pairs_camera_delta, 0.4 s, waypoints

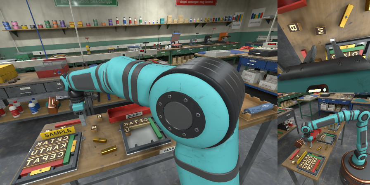R -294 149 674, 6 90 43, 33 39 -86, 52. Camera 498, -5 -90 -43

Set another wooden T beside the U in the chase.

position x=-124 y=+6 z=+18 rotation rx=-0.4 ry=-1.5 rz=-0.4
